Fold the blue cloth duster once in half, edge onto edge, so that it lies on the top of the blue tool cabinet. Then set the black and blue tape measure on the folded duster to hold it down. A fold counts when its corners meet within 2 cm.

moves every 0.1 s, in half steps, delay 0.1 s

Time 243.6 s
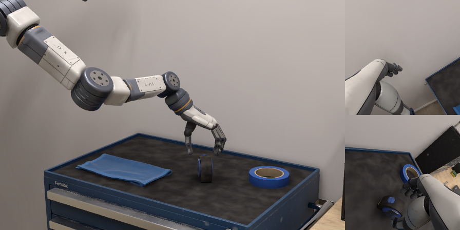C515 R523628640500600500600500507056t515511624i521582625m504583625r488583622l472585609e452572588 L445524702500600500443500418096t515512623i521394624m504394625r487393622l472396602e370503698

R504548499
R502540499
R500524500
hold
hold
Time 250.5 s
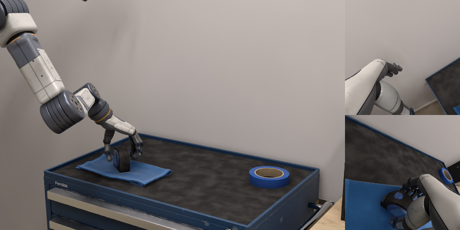C515 R463636658500600500591500542057t515510624i521583625m504583625r487583622l473585610e435583578 L445524702500600500443500418096t515512623i521394624m504394625r487393622l472396602e370503698

R501420497
R505408490
R510408480
R511422477e531468486
R511440477
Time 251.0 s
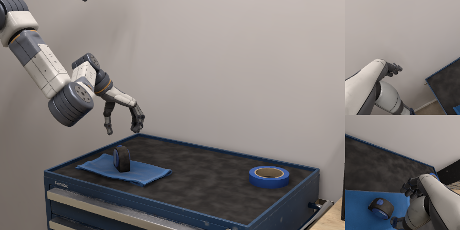C515 R464613654500600501591500542057t515511624i521583625m504583625r487583622l473585610e441578576 L445524702500600500443500418096t515512623i521394624m504394625r487393622l472396602e370503698

R508462485
hold
hold
hold
hold
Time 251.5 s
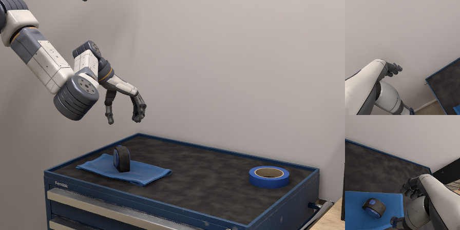C515 R465607652500600500591500542057t515511624i521583625m504583625r487583622l473585610e445573574 L445524702500600500443500418096t515512623i521394624m504394625r487393622l472396602e370503698

hold
hold
hold
hold
hold
